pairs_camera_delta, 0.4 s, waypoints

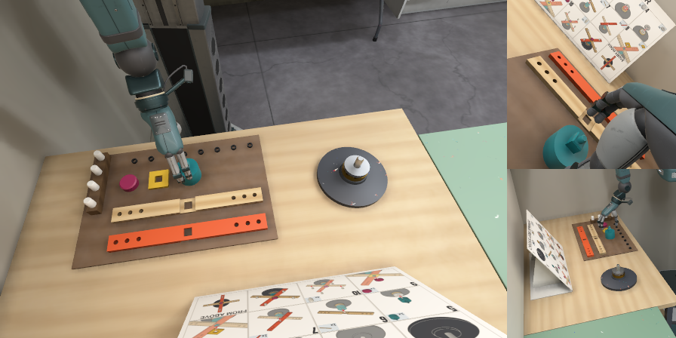R -168 -20 633, 5 52 85, 27 82 -51, 74, tips 15 2 124, 24 91 125, 6 91 125. Base. Camera 605, -5 -51 -86

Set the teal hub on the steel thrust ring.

position x=+2 y=+21 z=+37 rotation rx=+0.0 ry=+0.0 rz=-0.1 grip=+1 thumb thumb_x=+0 thumb_y=+0 thumb_z=+0 index index_x=+0 index_y=+0 index_z=+0 middle middle_x=+0 middle_y=+0 middle_z=+0 | base forward=+0 left=+0 turn_left=+0.0
